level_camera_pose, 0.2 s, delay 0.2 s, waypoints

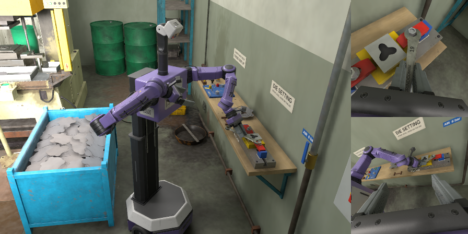R 64 604 1348, 74 44 51, 41 31 -86, 94. L 411 909 1495, 50 74 -44, -67 0 -75, 19. Base. Camera 1018, 1 47 88, 100 -1 0
R516651587574544551541531414094 L603727624550574456433500425019 B500500500

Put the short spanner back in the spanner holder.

L598717640545574449425500434000 B500500499
